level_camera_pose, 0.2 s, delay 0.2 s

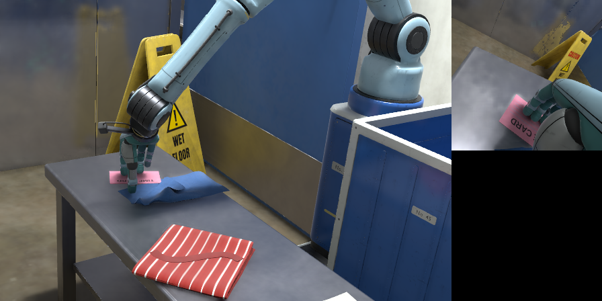R -181 633 1334, -2 100 3, -27 -3 96, 73, tips 18 10 148, 25 102 150, 5 101 149, -15 102 145, -33 106 130. Camera 652, 3 37 93, 100 -9 0
R455658584498600503473497596073t500500500i500500500m500500500r500500500l500500500

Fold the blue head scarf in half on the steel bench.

R454659586499600503473497596114t501473497i500517499m500527499r500518500l500513495
